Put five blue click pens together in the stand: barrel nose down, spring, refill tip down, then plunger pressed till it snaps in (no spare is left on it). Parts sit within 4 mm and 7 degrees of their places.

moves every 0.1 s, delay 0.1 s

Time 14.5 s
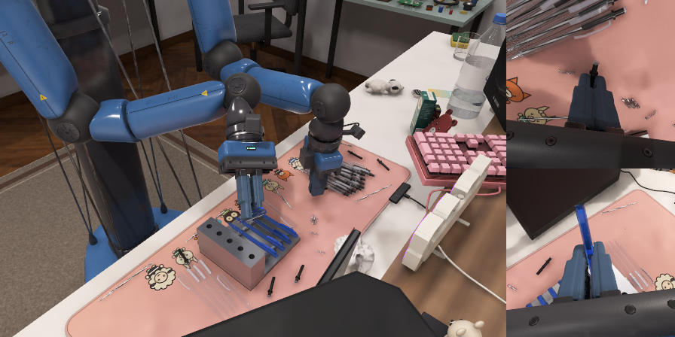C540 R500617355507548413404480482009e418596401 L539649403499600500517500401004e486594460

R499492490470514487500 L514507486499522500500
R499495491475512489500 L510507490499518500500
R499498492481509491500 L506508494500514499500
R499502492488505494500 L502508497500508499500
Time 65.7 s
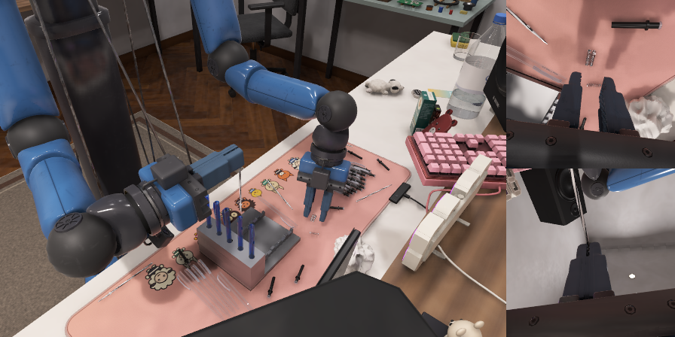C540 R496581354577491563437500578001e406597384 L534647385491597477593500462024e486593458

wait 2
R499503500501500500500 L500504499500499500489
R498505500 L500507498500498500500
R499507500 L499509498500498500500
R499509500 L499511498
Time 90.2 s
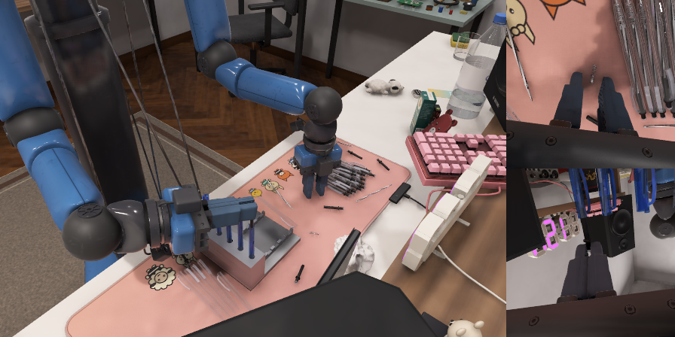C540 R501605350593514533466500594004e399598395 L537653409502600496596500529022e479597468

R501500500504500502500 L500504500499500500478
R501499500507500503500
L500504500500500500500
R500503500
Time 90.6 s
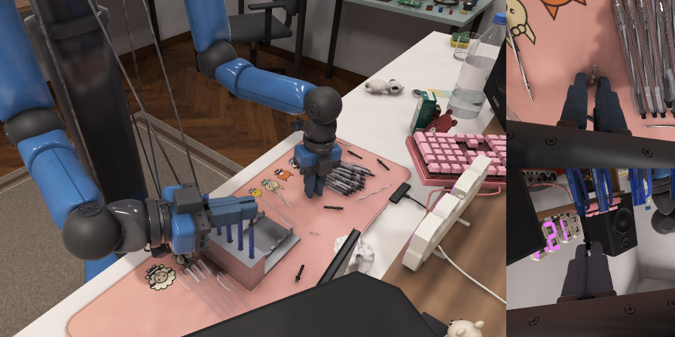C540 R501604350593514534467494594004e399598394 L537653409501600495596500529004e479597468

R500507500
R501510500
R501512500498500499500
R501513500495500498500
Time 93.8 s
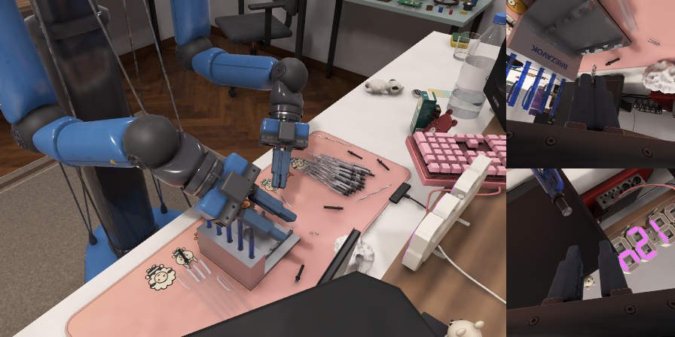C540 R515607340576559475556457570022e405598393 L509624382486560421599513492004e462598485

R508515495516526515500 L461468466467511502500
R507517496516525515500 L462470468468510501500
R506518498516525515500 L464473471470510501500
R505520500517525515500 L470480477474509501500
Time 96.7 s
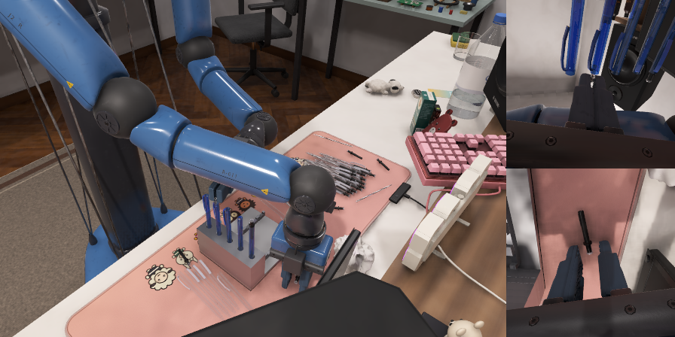C540 R520653346497600494591500458022e450578378 L484611363465495407594500465004e464599484

L501502500500500501500
hold
R500502500 L500501500
R500501500500500500478 L500501499500500500510
hold
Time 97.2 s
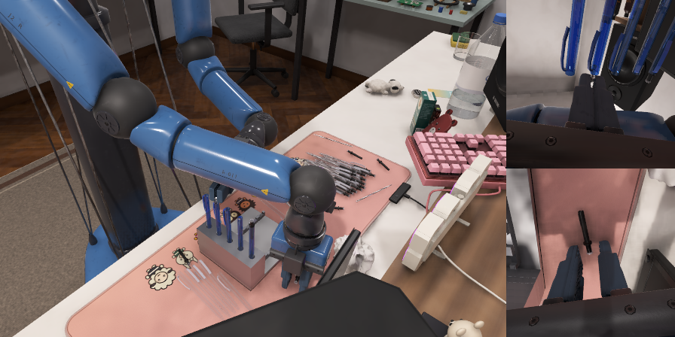C540 R521653346497600494591500458022e450578378 L484611363465495407594500465004e464599484

L500501500
hold
hold
hold
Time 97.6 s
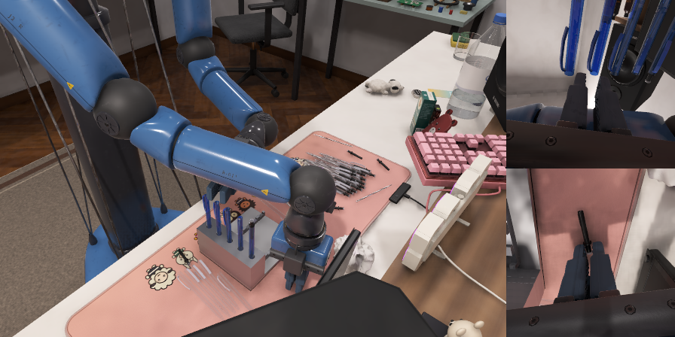C540 R521653346497600494591500458004e450578378 L485611363465495407594500465014e464599484

R500500500 L500501501
R500496500 L502500506501500500500
R500491500499499499500 L505500512504499500500
R502483499497496497500 L508506519512495501500
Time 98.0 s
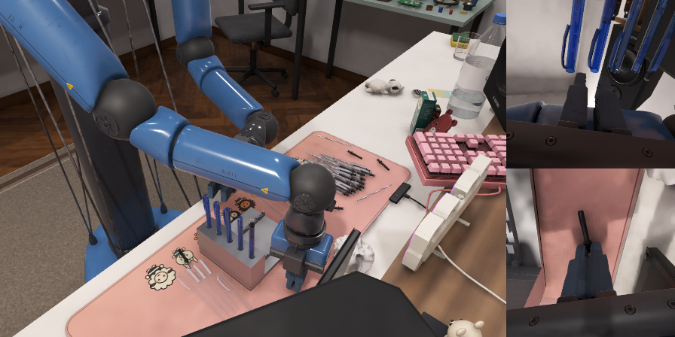C540 R521651346498600494591499459004e448579379 L486611366465497406594501465014e463598486

R503475499494493495500 L511512525521492501518
R503468496491489492500 L514519532528489502500
R504463493489485490500 L516524537532487502500
R504461491487483489500 L518527539533487502500
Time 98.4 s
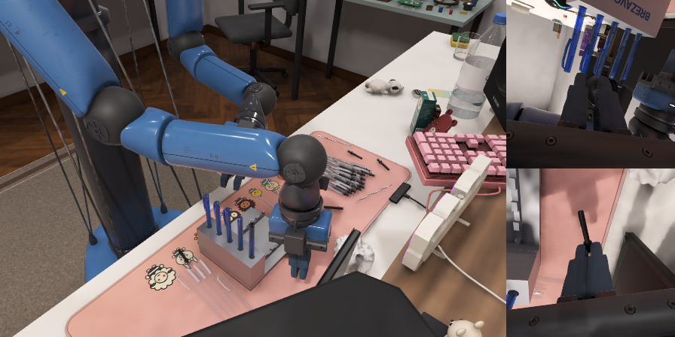C540 R522637345511598482596485475004e441585383 L491618379479534408598514483016e454597496

R503461491486482488500 L519529540534487503500
R502464491485481487500 L518530541534486503500
R501466492485480486500 L517530543534486502500
R499468494484479486500 L516530544534487502500
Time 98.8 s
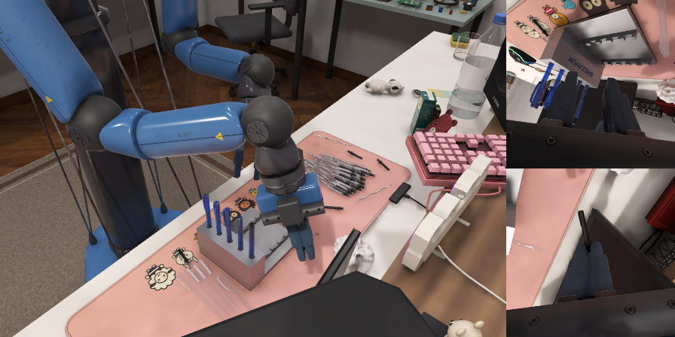C540 R523620341537588469593464508004e429591387 L500630397494574433598519512032e452596497

R497470496484479485500 L516529543535487502500
R495473497484479485500 L515528542534487502500
R494475498484480485500 L513526539532488503500
R492478500484480485500 L509522532528490503500
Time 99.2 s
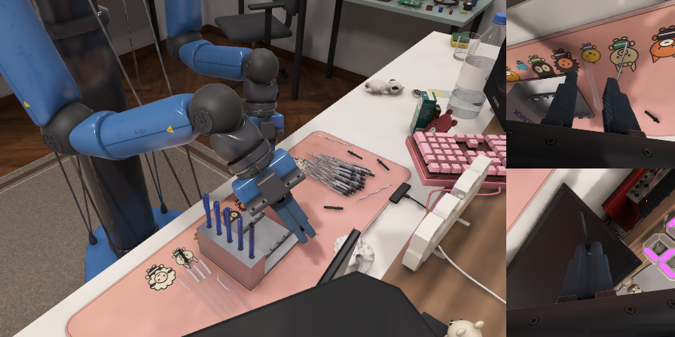C540 R521608340564568466575452546004e415596391 L506641416500597476592509538032e457598492

R490480502484479486500 L507517524522492502500
R488483504484479486500 L504512516514495501500
R487485507485479485500 L502509509508498500500
R485487509485479485500 L500505504
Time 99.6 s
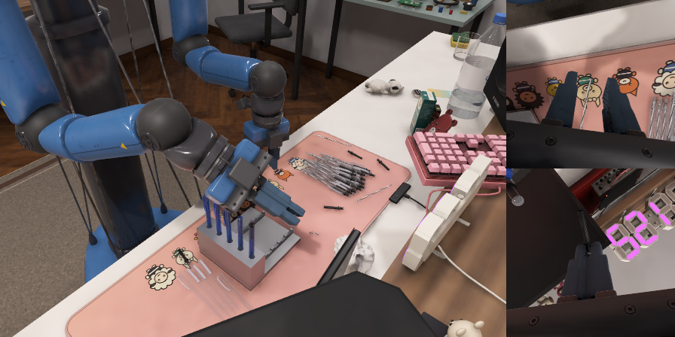C540 R517600342584548474549453573004e404598395 L509646423500600498588501547032e461598488

R483490509484479485500 L500502501501500500500
R481493511484479485500
R480496512484479486500
R479500514484479486500
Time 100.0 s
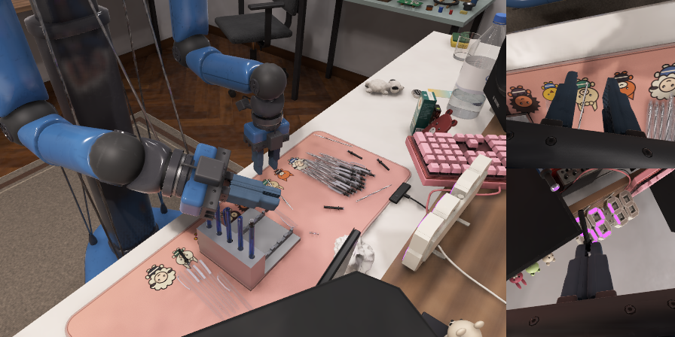C540 R509596346597524494514466593004e394599401 L509647424500600500588500547032e461598488

R479503515485479485500
R481505514486481487500
R483507512488484489500
R488509510490487490500
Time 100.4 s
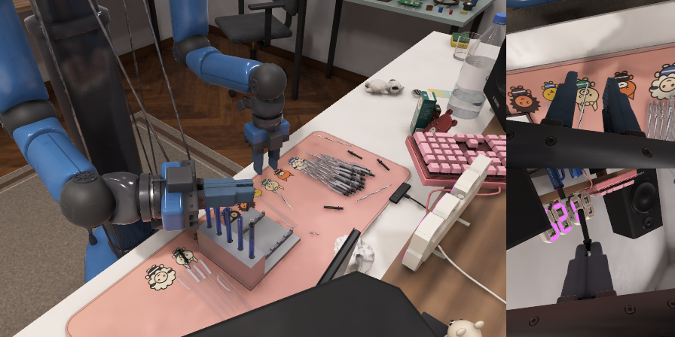C540 R500597352598506520481488597004e392599403 L509647424500600500588500547032e461598488

R492511507492490492500
R496510503495493496500
R499508501
R500505501499499500500
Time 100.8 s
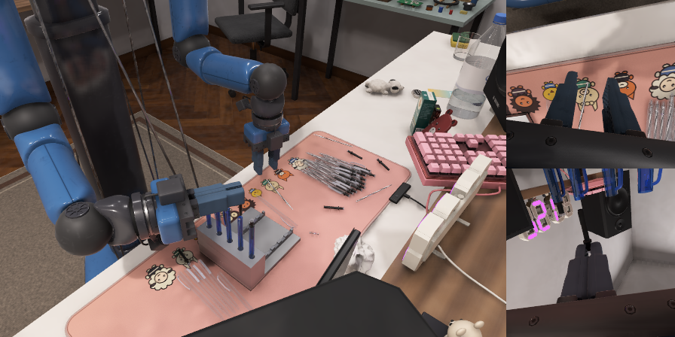C540 R497601354595499532468500595004e394599401 L509647424500600500588500547032e461598488

hold
hold
hold
R500503500 L499510499
R499504500 L499517498500499501500
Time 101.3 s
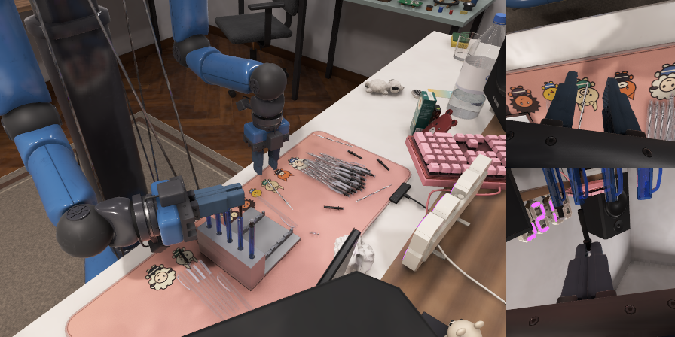C540 R497601355595500533468500595004e395599400 L509647424500600500588500547032e461598488

R499505501500500501500 L500517498
R500506501 L500513499
R500505500 L499509500
R500504500 L500505500
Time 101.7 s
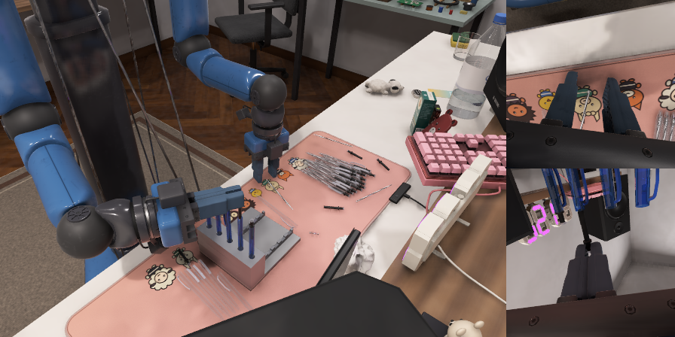C540 R496603355595501533467500595004e395599401 L509654423499600500588501548032e461598487

L500504500
L500504500500500500500
hold
hold
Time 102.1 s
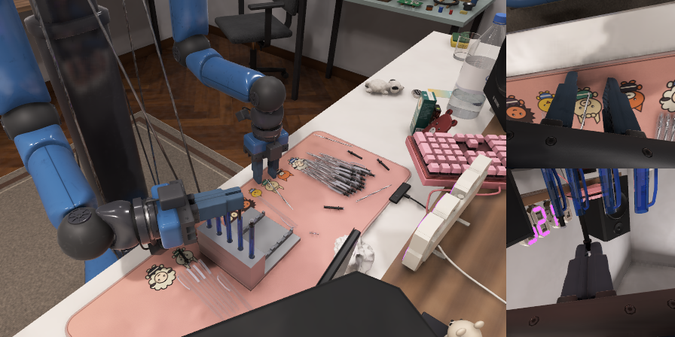C540 R496604355595500532468500595004e395599401 L509654423500600500588500548032e461598487

R500502500504500501500 L500504500500500500468
R500503500507500502500
R500503500
R500503500
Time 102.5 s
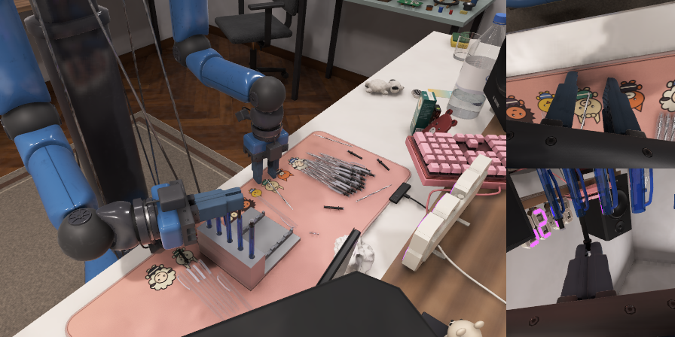C540 R496604355595500532468494594004e395599401 L509654423500600500588500548032e461598487

R500506500
R500510500
R500512500498500499500
R501513499495500499500
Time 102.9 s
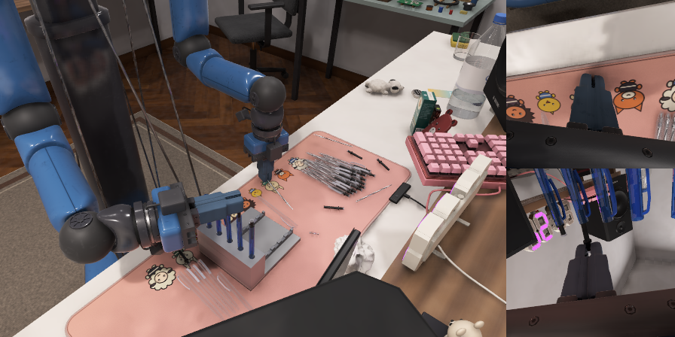C540 R496607355595500532468494594004e395599401 L509654423500600500588500548002e461598487

R501514499495500500500
R501514499
R501512499498500501500
R500511500
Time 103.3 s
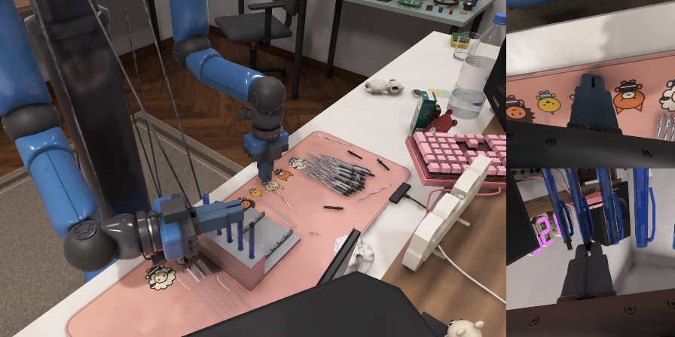C540 R496611355595500533467500595004e395599400 L509654423500600500588500548002e461598487

R500511501500500503500
hold
hold
R500504499500500502500
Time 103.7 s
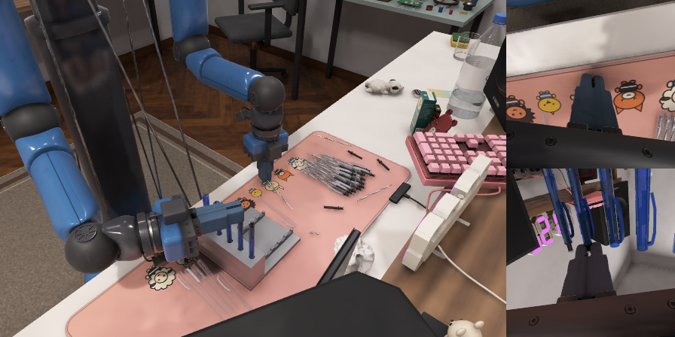C540 R496611355595500533467500595004e395599399 L509654423500600500588500548002e461598487

R500500500500500501510
R500499500
hold
hold
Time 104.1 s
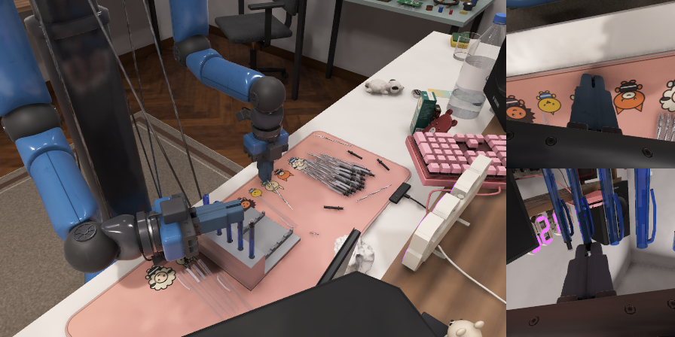C540 R496611355595500533467500595004e395599400 L509654423500600500588500548002e461598487

hold
R501500499
R500500499
R494499497 L500499500499499500500
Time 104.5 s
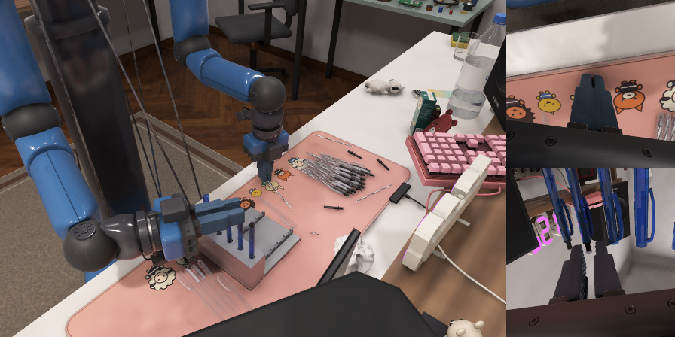C540 R496610355595501533467500595014e395599400 L509654423500600500588500548002e461598487

R486498494 L498492499497498501500
R475493487501500499500 L492481496493492504500
R465488478501500498526 L485472493489486508500
R459484467 L478465490489481514500
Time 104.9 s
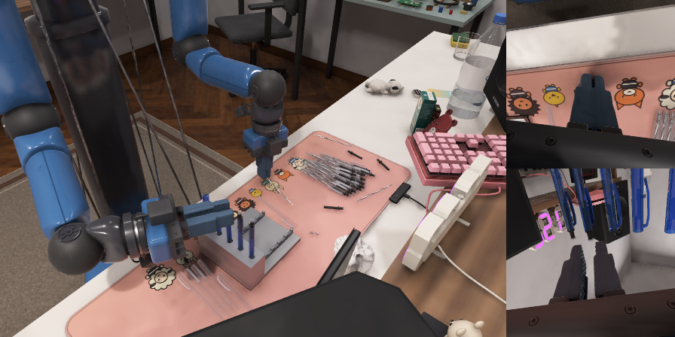C540 R488608350595500532468500595014e395599401 L506648422496600492583508555002e459598490

R457482460500499499500 L475461486490478519500
R458482457 L475461483492478523500
R461484458500500500500 L476462481493479526500
R467487464500500501500 L478463480494480528500
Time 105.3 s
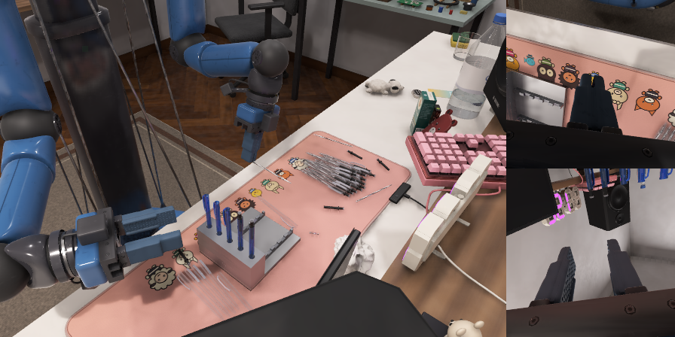C540 R469600333594499533467500594040e397598391 L495630416473593474555537575002e460598488

R473490472 L480464479495481529500
R481494481500500501500 L482465478496482530500
R489497488 L484466476497482531500
R495500495 L486467475498483532500
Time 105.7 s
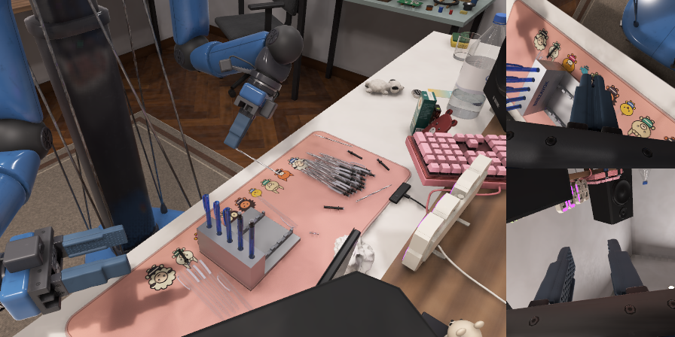C540 R459596323595500533467500595040e397597384 L488616408449576459516555582002e463599484

L488467473499485532500
L490467471500486532500
L491467469502487532500
L494467466503488532500
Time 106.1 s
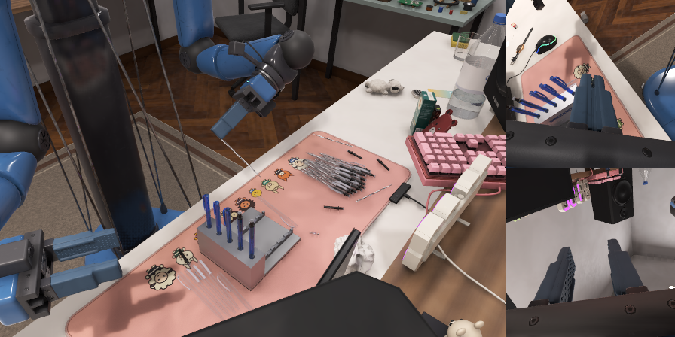C540 R458595322595500533467499595040e397597382 L482599394430542442465550579002e467599479

L496468463504490532500
L498471461505492531500
L501475461505494528500
L502482467506498523500
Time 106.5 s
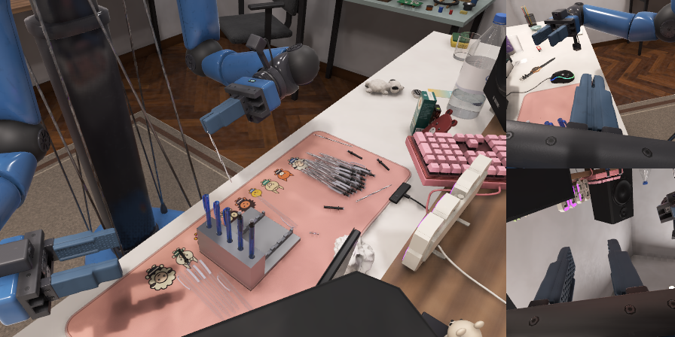C540 R458595322595500533467499595040e397597382 L480587380425516435439524576002e472598475

L501489474506501517500
L499497483504502510500
L498502491502502505500
hold
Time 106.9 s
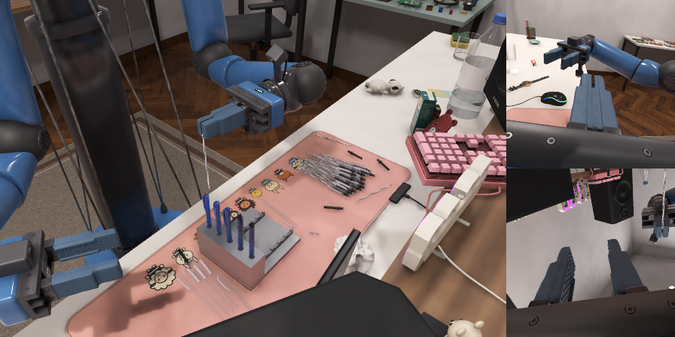C540 R458596322595500533467499595040e397597382 L480581368423501436436501577002e477597467

hold
hold
hold
L499506500
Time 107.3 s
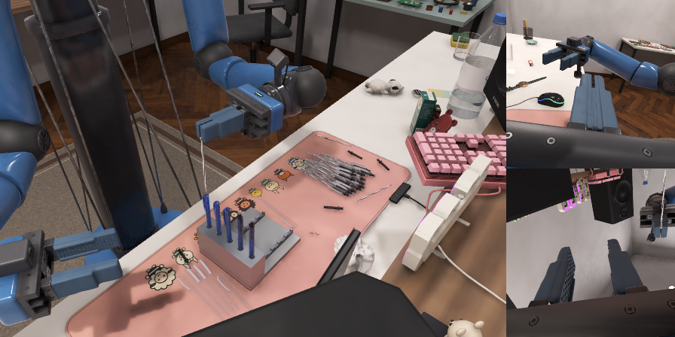C540 R458595322595500533467499595040e397597382 L480581367423500436436500577002e477597467

L499511500500501500500
L499515500
L500520500
L500532500
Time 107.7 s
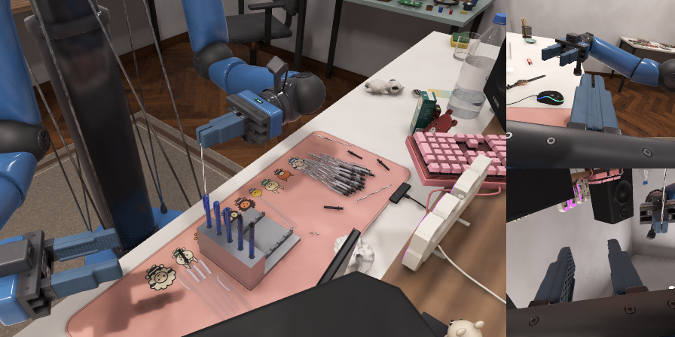C540 R458596322595500533467499595040e397597382 L480585367422500437437500578002e477597467

L500541500
L500539500
L500530500
L500516500
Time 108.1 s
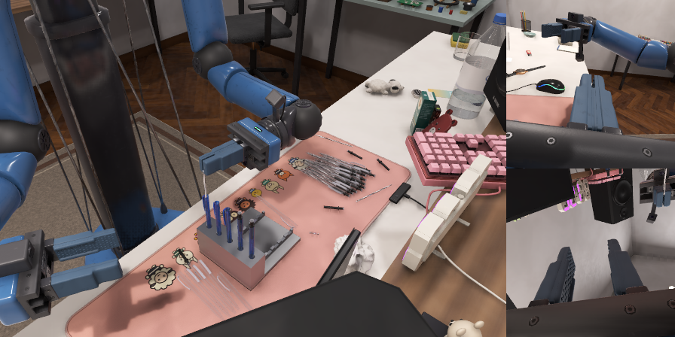C540 R458595322595500533467499595040e397597382 L480601367422499437437500578002e477597467

hold
hold
L500501500
L500503500
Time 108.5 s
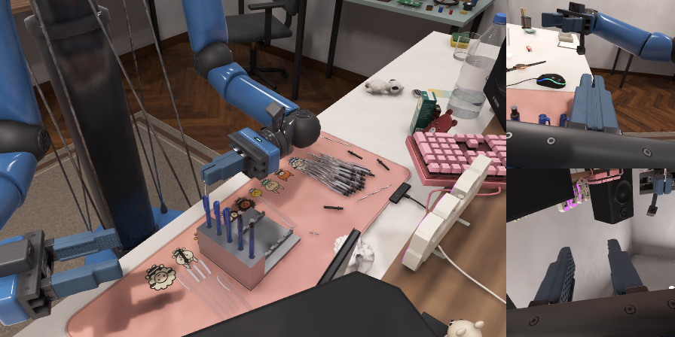C540 R458595322595500533467499595040e397597382 L480604367422500437437500578002e477597467

L500512501
L499520501500499500500
L499517500
L498510500
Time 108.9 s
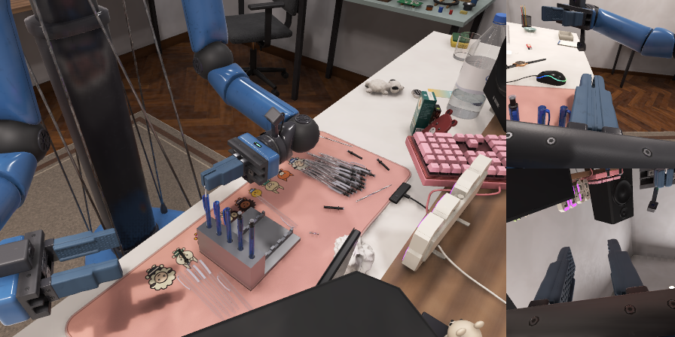C540 R458596322595500533467499595040e397597382 L479608368423500437437500577002e477597467

L500505501
L503503502
L502504501
L500504499500500500513
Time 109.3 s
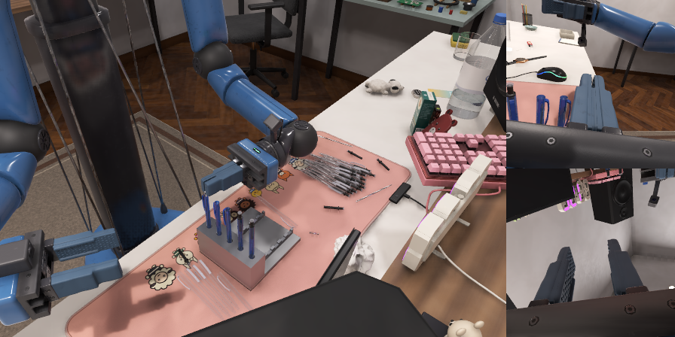C540 R458595322595500533467500595040e397597382 L480611368423500436436500577002e477597467

L499503499
hold
hold
hold
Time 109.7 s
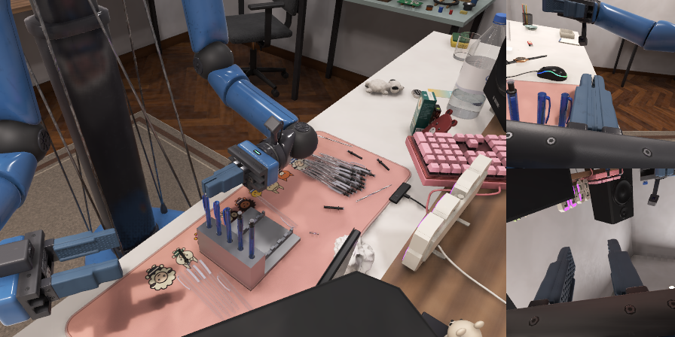C540 R458596322595500533467499595040e397597382 L480612368423500437437500577014e477597467

hold
hold
hold
L504500504501500499500
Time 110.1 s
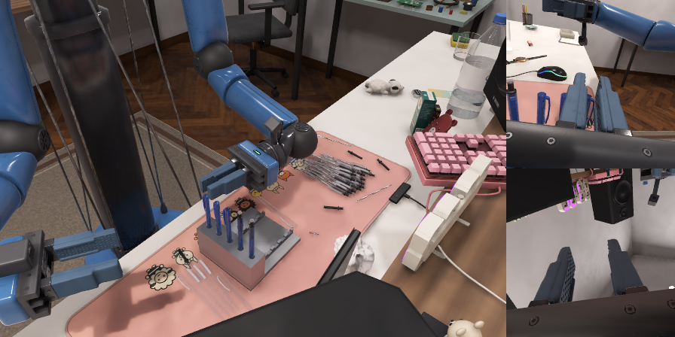C540 R458596322595500533467499595040e397597382 L480612368423500436436500577015e477597467

L511500509503500498500
L521503515510498496500
L531508521517496493507
L540512528521494491500
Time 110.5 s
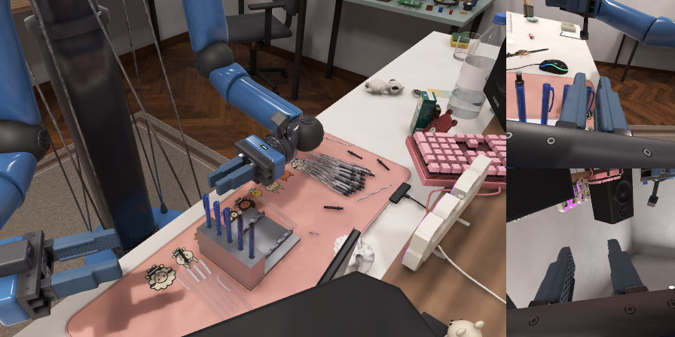C540 R458596322595500533467499595040e397597382 L485612371424507436435496576015e477597468

L547515532523493490500
L550517534524491491500
L551517534524490491500
L552517534524489492500
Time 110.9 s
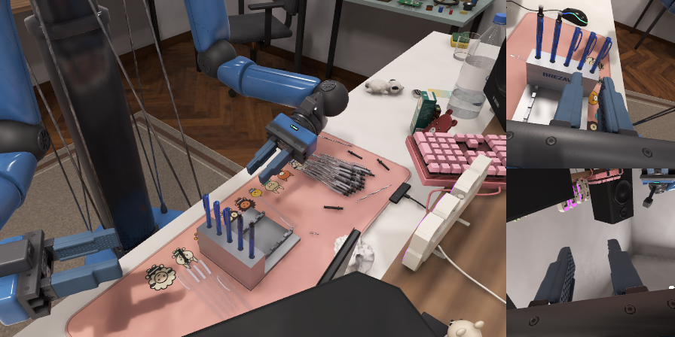C540 R458595322595500533467499595040e397597382 L504617385434538435426482565022e479597471

L552517535524488492500
L551518536523487493500
L551518535523486493500
L551518535523486493500
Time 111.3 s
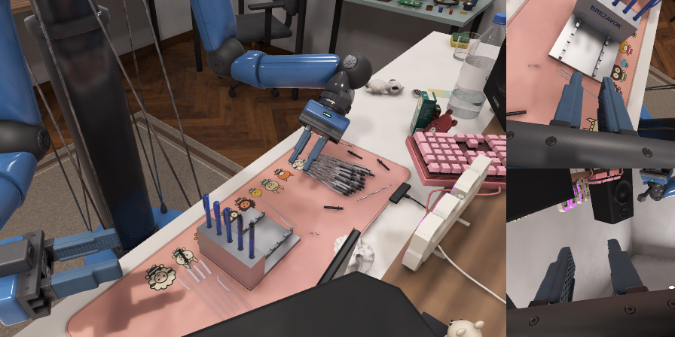C540 R458596322595500533467499595040e397597382 L530625402454570445412471538022e487595470

L551518536523485493500
L552518536523483493500
L551518536523483493500
L550519537522482492500
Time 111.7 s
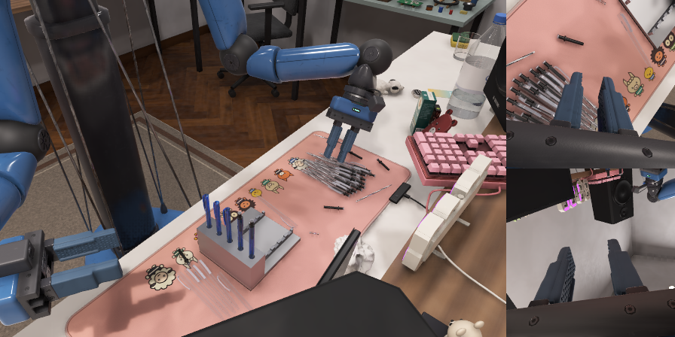C540 R458596322595500533467499595040e397597382 L552633417472589464404473506022e496593469

L549519536522481492500
L547519535522481493500
L543518532520482493500
L535517527517484493500
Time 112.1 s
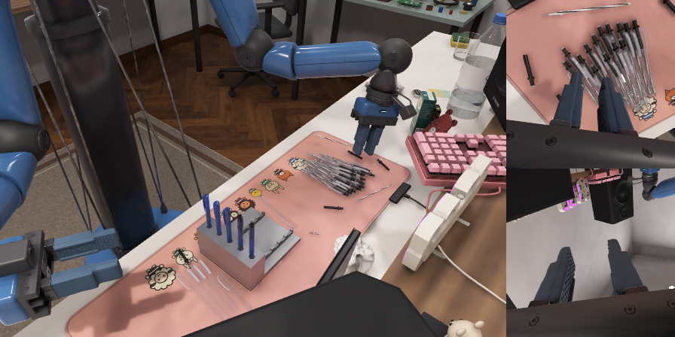C540 R458595322595500533467499595040e397597382 L573640433489599489405486472022e505588467

L526515521514487494500
L516513513509492496500
L509510507505496498500
hold
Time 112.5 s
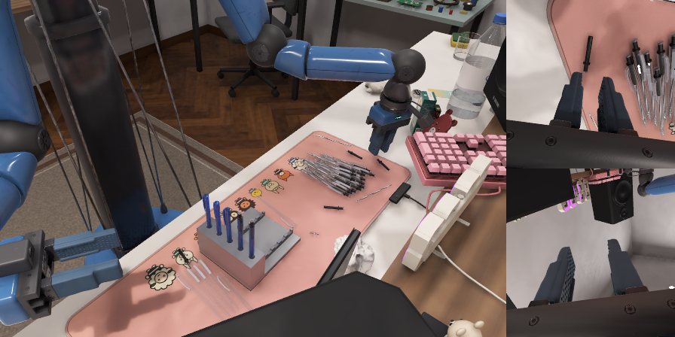C540 R458596322595500533467499595040e397597382 L582646441496600504410498456022e509586465

hold
hold
L499510501500500499500
L499518501
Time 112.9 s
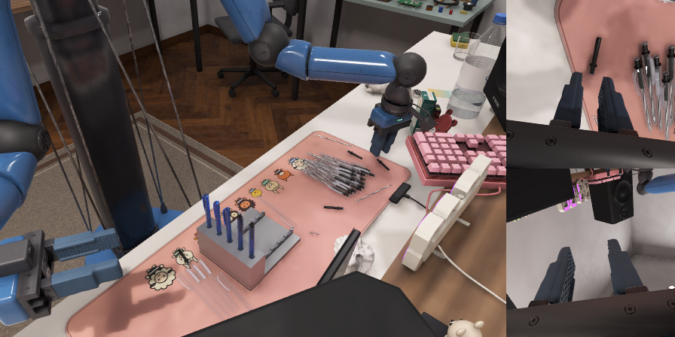C540 R458596322595500533467499595040e397597382 L583647441497600506411500455022e510586465

L498518501
L499513501
L500509501
L500505500
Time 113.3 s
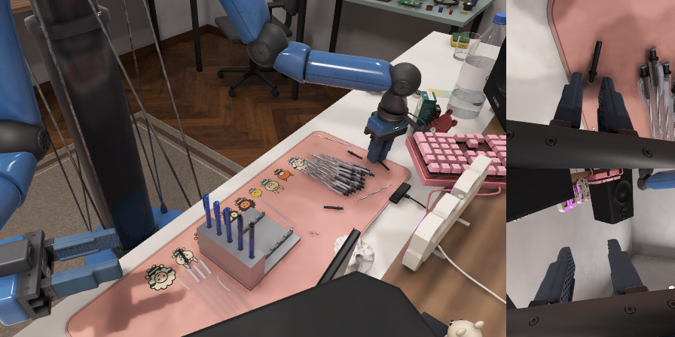C540 R458595322595500533467499595040e397597382 L583653442497600506411500455022e510586465

hold
hold
L500503500
L500501500501500500478
